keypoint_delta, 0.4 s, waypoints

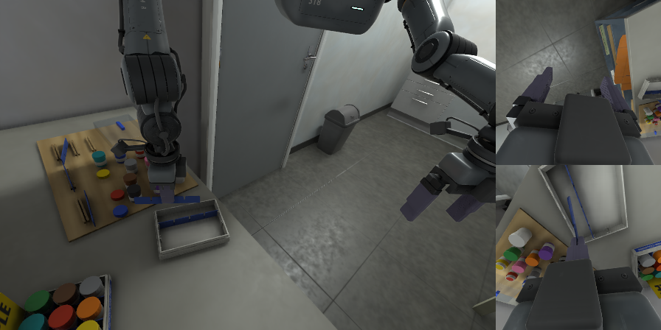R -135 440 382, 0 100 0, 15 0 -99, 1. L 396 292 277, 0 100 0, -100 0 -9, 94. Base. Camera 527, 9 63 77, 99 -14 0

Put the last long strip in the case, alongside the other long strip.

R564513456497499494502499505 L500500500 B500500500
